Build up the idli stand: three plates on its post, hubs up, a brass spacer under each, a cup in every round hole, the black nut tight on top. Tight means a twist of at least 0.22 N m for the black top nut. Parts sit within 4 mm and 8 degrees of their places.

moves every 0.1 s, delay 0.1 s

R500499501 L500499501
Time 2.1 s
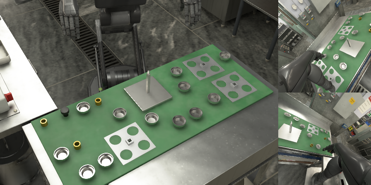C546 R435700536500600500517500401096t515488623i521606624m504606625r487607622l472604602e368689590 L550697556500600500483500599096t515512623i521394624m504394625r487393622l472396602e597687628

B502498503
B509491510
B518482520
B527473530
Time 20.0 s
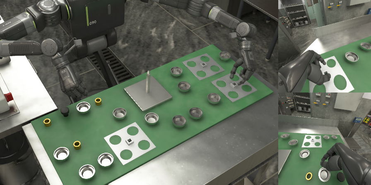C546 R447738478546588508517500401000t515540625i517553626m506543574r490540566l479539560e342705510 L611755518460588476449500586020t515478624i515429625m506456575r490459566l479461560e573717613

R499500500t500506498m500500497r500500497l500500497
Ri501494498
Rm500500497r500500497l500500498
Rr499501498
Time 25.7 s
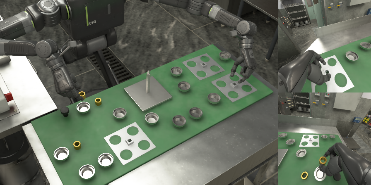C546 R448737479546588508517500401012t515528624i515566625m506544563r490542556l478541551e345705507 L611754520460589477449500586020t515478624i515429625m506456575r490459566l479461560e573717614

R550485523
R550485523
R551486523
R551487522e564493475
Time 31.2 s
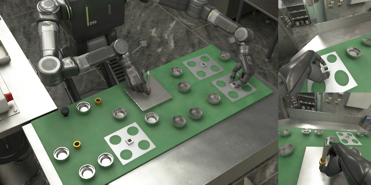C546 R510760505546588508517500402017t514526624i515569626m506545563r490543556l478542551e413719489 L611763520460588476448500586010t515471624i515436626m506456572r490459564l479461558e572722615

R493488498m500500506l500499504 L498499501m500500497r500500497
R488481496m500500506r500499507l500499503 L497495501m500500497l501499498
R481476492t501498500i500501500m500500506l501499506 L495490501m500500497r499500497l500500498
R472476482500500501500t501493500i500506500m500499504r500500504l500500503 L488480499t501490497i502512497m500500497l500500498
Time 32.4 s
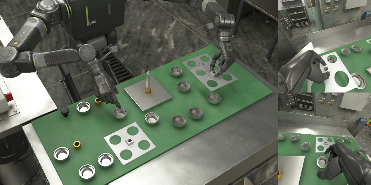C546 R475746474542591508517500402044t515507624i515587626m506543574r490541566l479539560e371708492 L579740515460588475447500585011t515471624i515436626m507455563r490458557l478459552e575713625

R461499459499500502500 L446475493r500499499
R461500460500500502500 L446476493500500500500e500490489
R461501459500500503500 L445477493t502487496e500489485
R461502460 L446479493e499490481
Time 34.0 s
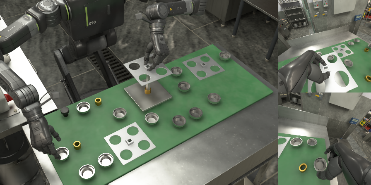C546 R427752422534594506517500401044t515507624i515587626m506543574r490541566l479539560e353707501 L511725505460588475446499584010t515471624i516436626m507455563r490457556l478459551e568705595

R500499501
hold
hold
L501498501
R502498503 L502499502
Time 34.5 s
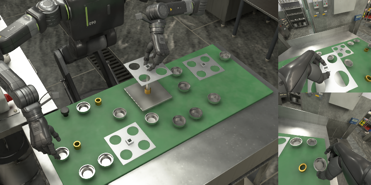C546 R427752422534594506517500401044t515507624i515587626m506543574r490541566l479539560e353707501 L511725505460588475446499584010t515471624i516436626m507455563r490457556l478459551e568705595

R503498503 L503499502
hold
hold
R500498501
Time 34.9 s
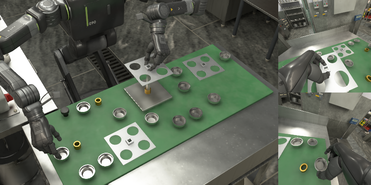C546 R428752422534594506517500401044t515507624i515587626m506543574r490541566l479539560e353707501 L511725505460588475446500584010t515471624i516436626m507455563r490457556l478459551e568705596

hold
L500499502
L500504502499498500500
L500509501499497500500
L501512501
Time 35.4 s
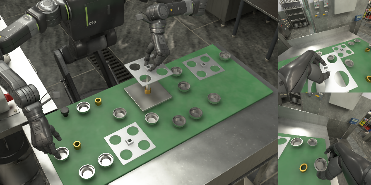C546 R428752422534594506517500401044t515507624i515587626m506543574r490541566l479539560e353707501 L511726505461588474445500583010t515471624i516436626m507455563r490457556l478459551e568706596

L501512501500499500500
L501511502
L500507502
L500505502
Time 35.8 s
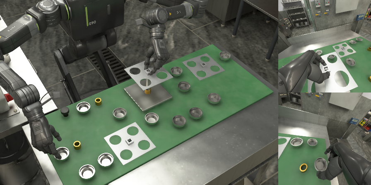C546 R428752422534594506517500401044t515507624i515587626m506543574r490541566l479539560e353707501 L511731505461588473444500583010t515471624i516436626m507455563r490457556l478459551e568709596

L500504501
hold
hold
hold
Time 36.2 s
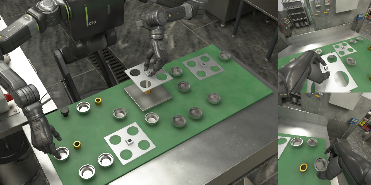C546 R428752422534594506517500401044t515507624i515587626m506543574r490541566l479539560e353707501 L511733505461588473444500583010t515471624i516436626m507455563r490457556l478459551e568710596

R500508501 L500505502t502488497i501512496
R500518501 L500513502t502489497i501511497
R500522501 L501527502t502490497i501510497
R501518501500499500500t500502500i500498500 L501535501t502491498i501509498e499515504
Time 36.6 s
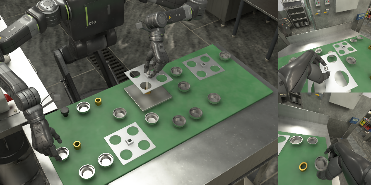C546 R428757422534594506517500401044t515507624i515587626m506543574r490541566l479539560e353708501 L511737505461588473444500583010t516471624i515436626m507455563r490457556l478459551e568711597

R501511502t500505500i500496500 L500537501
L500532501t501492498i501508498
R500500501t500504500i500496500 L500524502
Rt500504500i500496500 L500515502t501494499i501506499
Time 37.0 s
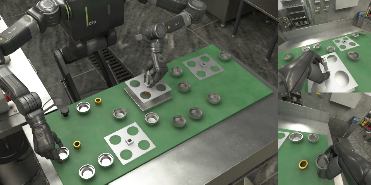C546 R428761422534594506518500402037t515511624i515583626m506543574r490541566l479539560e354709501 L511752505461588474444500583011t516472624i515436626m507455563r490457556l478459551e568719599

Ri500496500 L500507501t500498500i500502500
Rt500498500i500500499 L500503501t500501500i500499500
Rt500503500i500496500m500500499r500500499l500500499 Lt500501500
Rt501507500i501493500m500500497r500500497l500500497 Lt500502500i500498500
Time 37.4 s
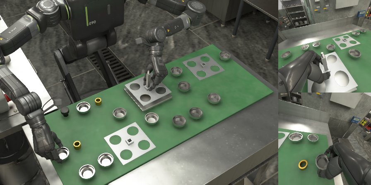C546 R428761422534594506518500402036t515511624i515581625m506543574r490541566l479539560e354709501 L511754505461588473444500583013t516473625i515435626m507455563r490457556l478459551e568721599

Ri501493500 L500500502t501502500i500497500
R500497502t501508499i501492499m500500497r500500497l501500497 L500499502t500506500i500492500m500500502r500501501l500501501
R501493502t500508499m500500497r500500497l501501497 L502495503t500506500i500491499m500502504r500501502l500501504
R501487503m500500497 L505488505i500492499m500502507r500502506l500501503
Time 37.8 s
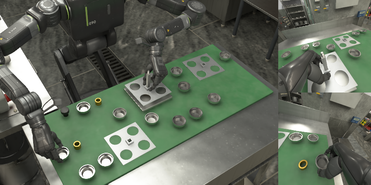C546 R428761422534594506518500402034t515513624i515579625m506543571r490540563l479539556e354709501 L511754505461588473444500583018t516477625i515431626m507455564r490458556l478459552e568721599

R505477507m500500497r500500497l500500498 L511475507500502499500t500501500i500498500m500501507r500501504l501502504
R510469514m500500497r500500497l500501498 L515464509501504499500t500502500i500498500m500500506r500503504l501502503
R519465524 L518454505501508498500t500507500i500494500m499499504r500502503l501501503
R526468534m500501497r499501498 L519450497501511498500t499513500i500488500r500501503e504469502
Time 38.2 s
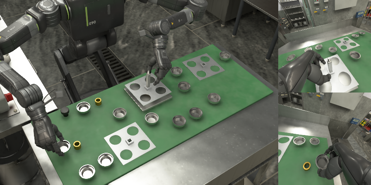C546 R431752425534594506518500402034t515513624i515579625m506544567r491540559l479540553e353707502 L516744508461589475447500585024t516480625i515425625m507457572r490460562l479461557e570716602

R532473542 L515454482501513497500t500512500i500489500l500500502
R535480545 L509465468502512497500t500508500i500493500m500500501r500500502
R537487546 L501481455502513497500r500499502
R537490547r500501499l500501499e512495492 L496493447501513497500l500500501
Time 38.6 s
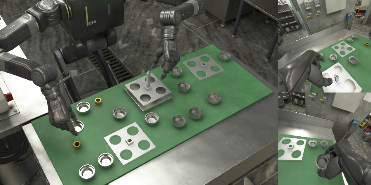C546 R445742444534594506517500402034t515513624i515579625m506544564r490541558l479541553e354705501 L521727496461591486464499593043t515493625i515413625m506457574r490461565l478461559e568705594

R537493548 L492509446500514497500
R537495549 L490520449500513496500
R538497550 L490531455500513496500
R538499549 L491538461499513496500
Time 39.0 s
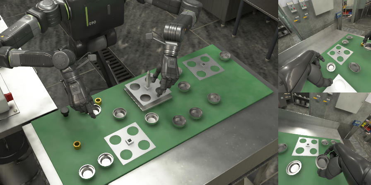C546 R458741461534594506517500402034t515513624i515579625m506544564r490542557l478542552e359704498 L518732478463593493481499598044t515494625i515413625m506457574r490460566l478461560e559706580

R538501548 L493542472499511497500
R538502548e540499484 L495541482499508497500e481517484
R537503549e544498485 L498531492499504498500
R537504549 L500520498
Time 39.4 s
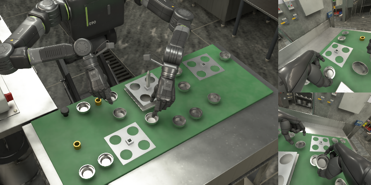C546 R474741480534594506517500402034t515513624i515579625m506544564r490542557l478542552e372704491 L515748467466594499495500600044t515494625i515413625m506457574r490460566l478461560e548712569

R537506548 L500509501
R537507548
R533508544
R529508538
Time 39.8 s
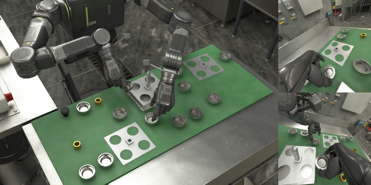C546 R488744499534594506518500402034t515513624i515579625m506544564r490542557l478542552e393705487 L515752466466594498495500600044t515494625i515413625m506457574r490460566l478461560e548715568

R520507526
R512506517
R505503508
hold
